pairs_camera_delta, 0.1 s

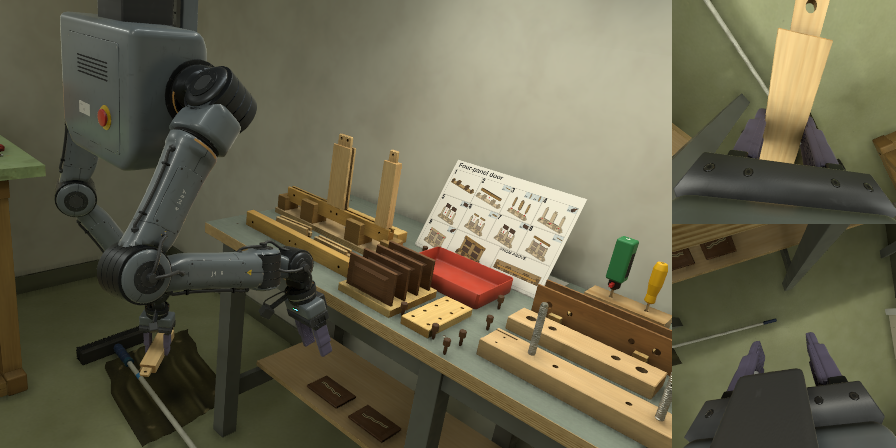R -44 273 1306, 23 90 37, 60 17 -78, 58. L -543 380 1749, -10 92 37, -99 -10 -2, 46. Base. Camera 1452, 12 -93 -34

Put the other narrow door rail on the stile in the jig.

R: position x=+0 y=+0 z=+0 | L: position x=+3 y=-16 z=-6 rotation rx=+1.3 ry=+5.0 rz=+0.5 grip=-10 | base forward=+0 left=+0 turn_left=+0.0
